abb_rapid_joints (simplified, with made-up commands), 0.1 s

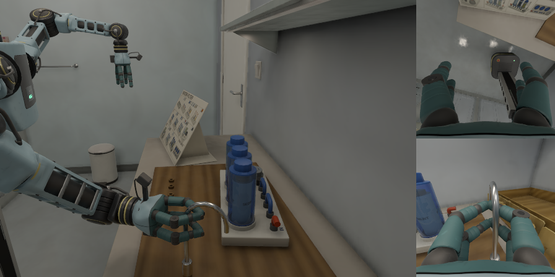R joints 14 86 -68 112 -40 -82 -133, 429 -552 145, 77 -64 0, -64 -77 0, 0, tips 18 0 129, 19 9 129, -19 11 131, -19 3 126. L joints -23 130 26 103 -55 81 -63, 444 314 328, 0 0 -100, 0 -100 0, 112, tips 19 66 131, 19 -66 131, -19 -66 131, -19 66 131. Torso joints 751. Base. Camera 249 -969 470, 41 85 -32, 90 -44 0
T_ROB_R: MoveAbsJ [13.9,86.3,-68.0,111.6,-40.1,-81.9,-132.8], v10, fine, tool0;
T_ROB_R: g_MoveTo 0.0;
T_ROB_R: Set_thumb [18.2,-0.3,128.7];
T_ROB_R: Set_index [18.6,8.8,129.5];
T_ROB_R: Set_middle [-18.6,10.8,131.1];
T_ROB_R: Set_ring [-18.6,3.3,125.8];
T_ROB_L: MoveAbsJ [-23.0,129.8,26.4,102.7,-54.8,80.5,-63.0], v10, fine, tool0;
T_ROB_L: g_MoveTo 111.7;
T_ROB_L: Set_thumb [18.6,66.1,131.0];
T_ROB_L: Set_index [18.6,-66.1,131.0];
T_ROB_L: Set_middle [-18.6,-66.1,131.0];
T_ROB_L: Set_ring [-18.6,66.1,131.0];
Set_torso [751.1];
Set_base [0.0,0.0,0.0];

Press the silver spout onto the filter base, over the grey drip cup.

T_ROB_R: MoveAbsJ [17.2,82.1,-65.2,117.4,-40.5,-82.5,-143.6], v400, fine, tool0;
T_ROB_R: Set_thumb [18.3,13.1,120.2];
T_ROB_R: Set_index [18.6,-15.9,115.5];
T_ROB_R: Set_middle [-18.6,-17.0,114.9];
T_ROB_R: Set_ring [-18.6,17.7,116.1];
T_ROB_L: MoveAbsJ [-23.1,129.5,26.3,102.5,-55.0,80.4,-63.3], v30, fine, tool0;
Set_base [0.1,0.2,0.1];
